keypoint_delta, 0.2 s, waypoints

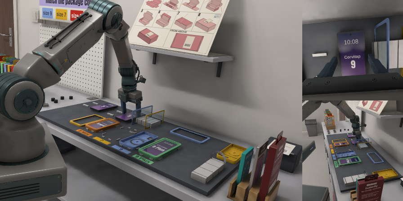R -55 420 1279, 13 98 17, 79 0 -61, 79. Base. Camera 1223, 2 26 96, 100 -9 0

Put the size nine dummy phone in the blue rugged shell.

R500500500511501492489501509 B500500500
